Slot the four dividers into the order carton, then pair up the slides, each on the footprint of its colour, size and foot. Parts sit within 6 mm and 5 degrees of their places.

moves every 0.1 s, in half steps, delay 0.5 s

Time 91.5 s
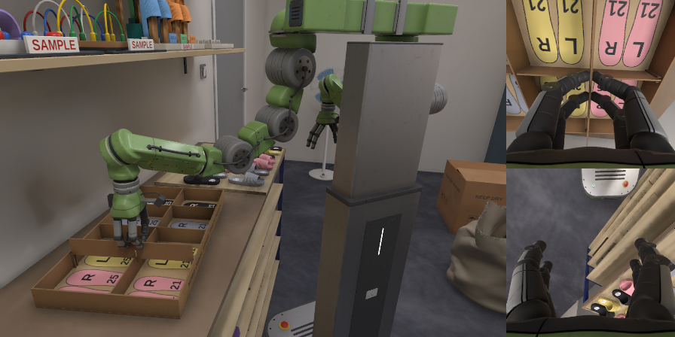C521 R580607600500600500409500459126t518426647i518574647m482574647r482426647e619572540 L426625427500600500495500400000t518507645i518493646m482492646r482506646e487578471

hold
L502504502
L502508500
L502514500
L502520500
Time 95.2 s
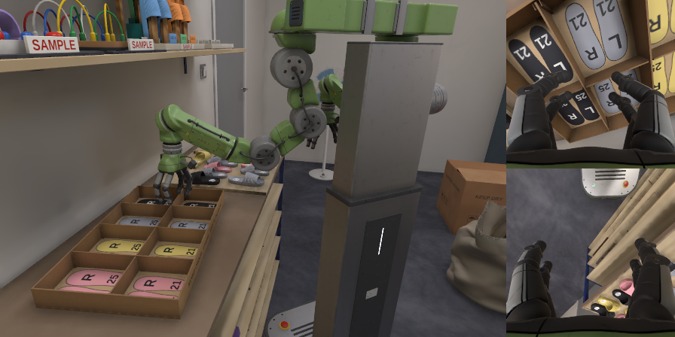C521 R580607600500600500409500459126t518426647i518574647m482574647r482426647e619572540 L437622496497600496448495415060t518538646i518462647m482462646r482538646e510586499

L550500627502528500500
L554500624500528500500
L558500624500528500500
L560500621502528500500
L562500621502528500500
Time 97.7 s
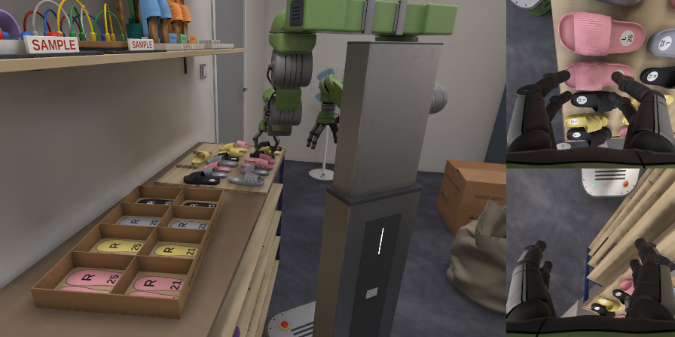C521 R580607600500600500409500459126t518426647i518574647m482574647r482426647e619572540 L516626638489599500402489515060t518538646i518462647m482462646r482538646e526576561

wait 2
L498498496
hold
L498498496
Le499472494
hold
L500500498
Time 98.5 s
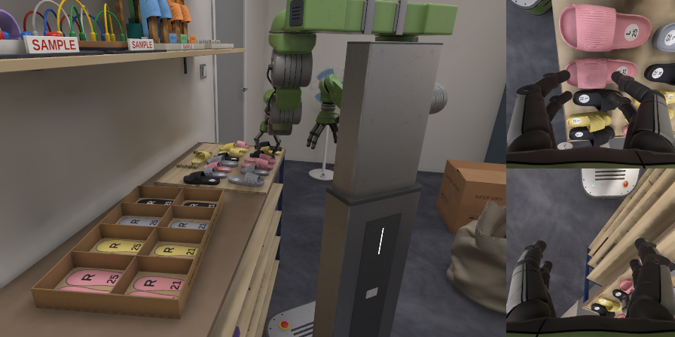C521 R580607600500600500409500459126t518426647i518574647m482574647r482426647e619572540 L517627638490599501402490516060t518538646i518462647m482462646r482538646e526576561

L498504498
L498510498502500500500
L496518497
L496524497
L498526498
L500526498
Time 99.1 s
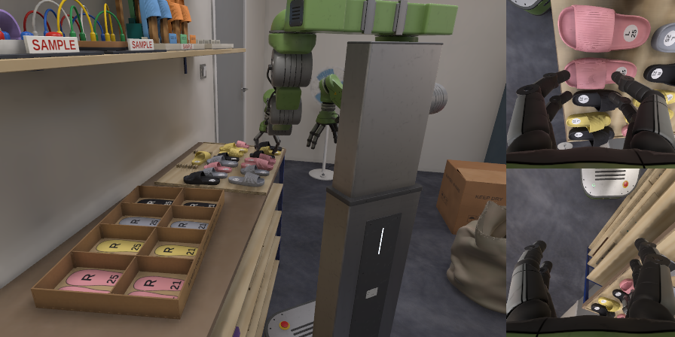C521 R580607600500600500409500459126t518426647i518574647m482574647r482426647e619572540 L516627638490599501402490516060t518538646i518462647m482462646r482538646e526576561

L500522498
L500514498
L500504498
hold
hold
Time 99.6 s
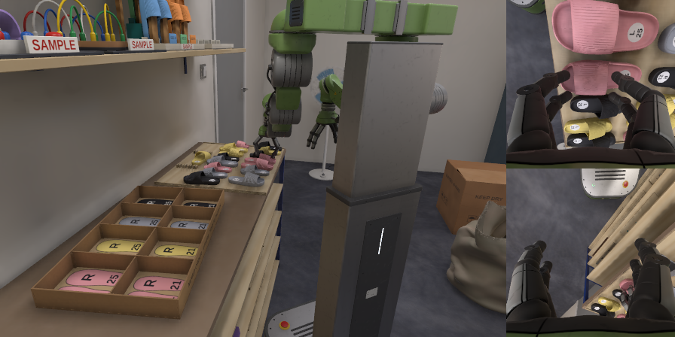C521 R580607600500600500409500459126t518426647i518574647m482574647r482426647e619572540 L515633638490599502402490515060t518538646i518462647m482462646r482538646e525577560

hold
L500500498t500495500i500505500m500505500r500495500
hold
Li500505500r500495500
Lt500499500i500501500m500501500r500499500
Lt500497499i500505499m500505499r500495499
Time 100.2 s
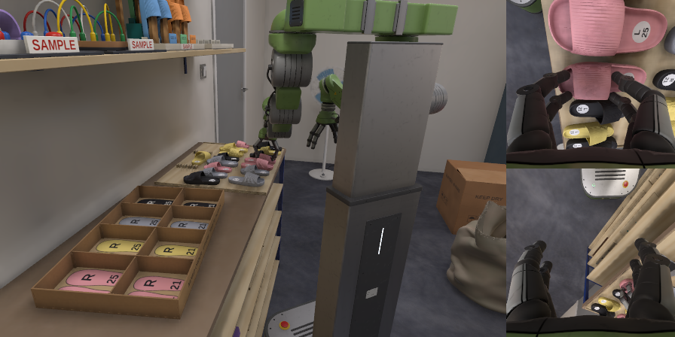C521 R580607600500600500409500459126t518426647i518574647m482574647r482426647e619572540 L516636638490599502402490515060t518538646i518462647m482462646r482538646e525578560

hold
L500488498t500497500i500506499m500506499r500494499
L500476498
L500458498m500505500r500495500
L499446496m500504500
L499440496500498500500
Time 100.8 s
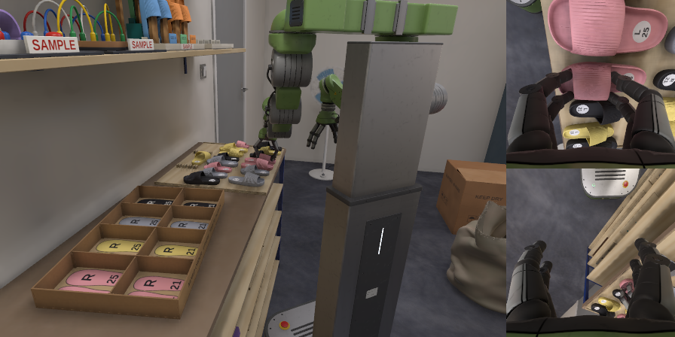C521 R580607600500600500409500459126t518426647i518574647m482574647r482426647e619572540 L515636638490599502402490515051t518533646i518466647m482466646r482534646e525578560

L497442490500496500500
L483456474500488500500
L468474452498476500500
L450486426498462500500
L438494405500452500500
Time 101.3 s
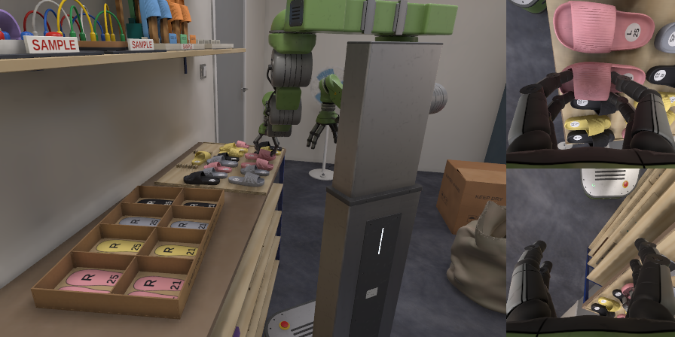C521 R580607600500600500409500459126t518426647i518574647m482574647r482426647e619572540 L515627638490599502402490515050t518533646i518467646m482467646r482534647e525576561

L430500392500446500500
L425500389498444500500
L425500389498442500500
L427500388498442500500i500503499
L429502388496442501500
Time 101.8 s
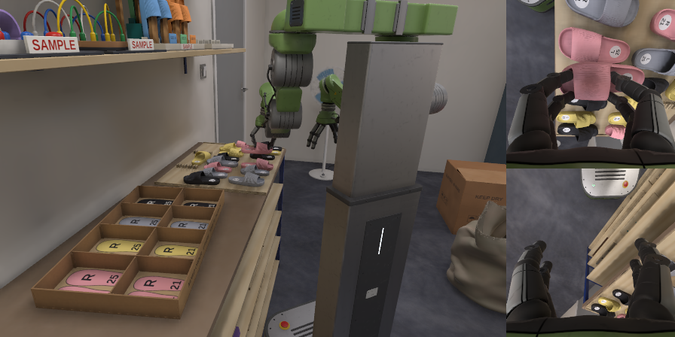C521 R580607600500600500409500459126t518426647i518574647m482574647r482426647e619572540 L508619627490599500401490495049t518532646i518467646m482467646r482533647e522580551

L429500386496442501500
L427500386498442500500i500503500
L427500386498444500500
L429502386496444501500
L431502386496442501500
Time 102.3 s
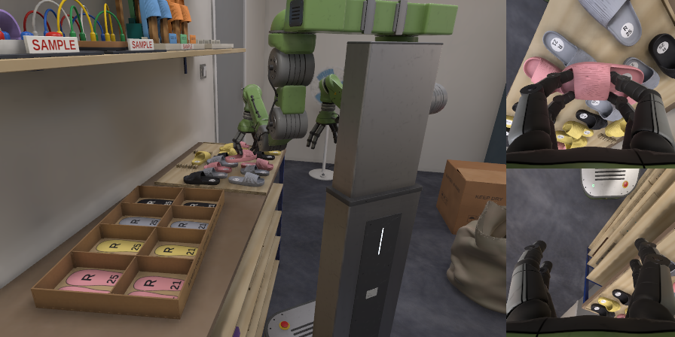C521 R580607600500600500409500459126t518426647i518574647m482574647r482426647e619572540 L491619601491600497413490451049t518532646i518468646m482467646r482533647e518584535

L431500388498442500500
L429500386498442500500
L431500386498444502500
L433500384498444502500
L433500384498444500500
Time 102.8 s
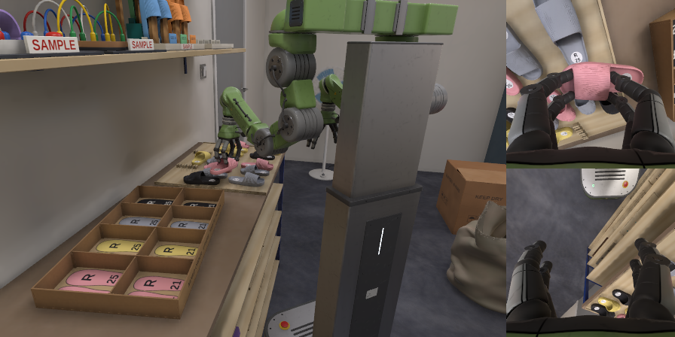C521 R580607600500600500409500459126t518426647i518574647m482574647r482426647e619572540 L470619569495600491452490413049t518532646i518467646m482467646r482533647e517581515

L433500384498442500500
L433500384498442500500
L433498384498444500500
L435498383498444500500
L434500381496442502500
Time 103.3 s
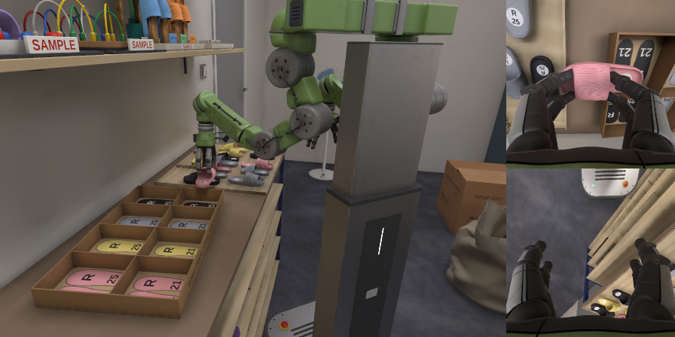C521 R580607600500600500409500459126t518426647i518574647m482574647r482426647e619572540 L452618540500600490501490400049t518532646i518468646m482468646r482533647e514581508

L434500381496442502500
L437498383498444502500t500498499
L436498381498444500500
L436498381498444500500
L436498381498442502500
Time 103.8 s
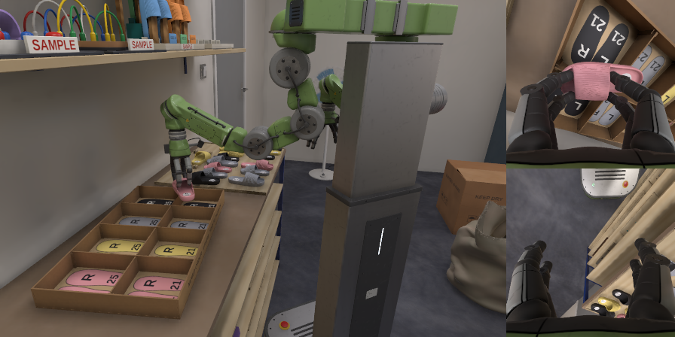C521 R580607600500600500409500459126t518426647i518574647m482574647r482426647e619572540 L434618511506599492550490414049t518532646i518468646m482468646r482533647e502579504

L441498385498444502500m500504499
L446500392498448502500
L451502403498454502500
L464506424498464502500
L475508445498474502500m500503500
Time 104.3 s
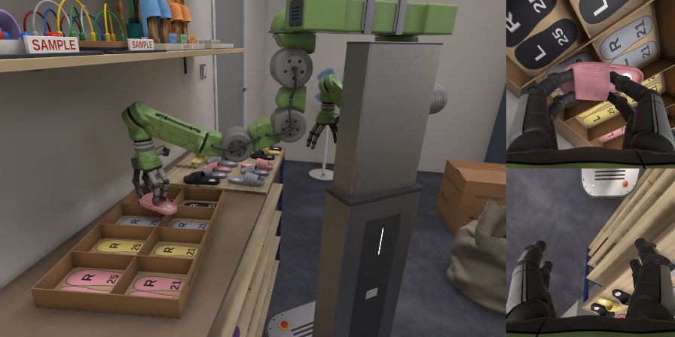C521 R580607600500600500409500459126t518426647i518574647m482574647r482426647e619572540 L417619481510599495586489450048t518532646i518468646m482468646r482533647e482578493

L486508468498486502500
L494504485498494502500
L499502496500498502500
L502498500
hold
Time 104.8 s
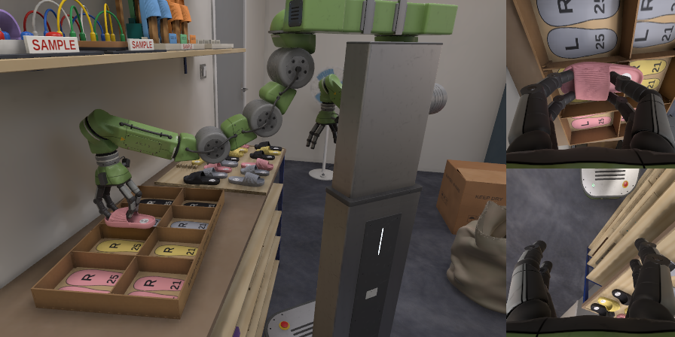C521 R580607600500600500409500459126t518426647i518574647m482574647r482426647e619572540 L405620457512599499599488487048t518532646i518468646m482468646r482533647e469573481

hold
Lt500499500
hold
L504498501
Lm500503499e509468505
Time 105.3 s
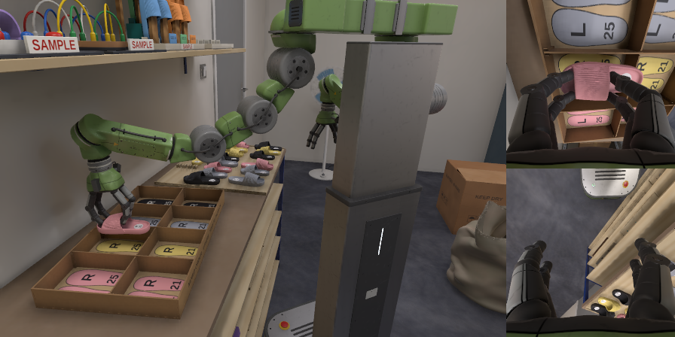C521 R580607600500600500409500459126t518426647i518574647m482574647r482426647e619572540 L403621454511599499599489492048t518532646i518468646m482468647r482533647e468573480

hold
Le506466503
Le506466503
Le506468503
hold
Lr500496499
B497502500
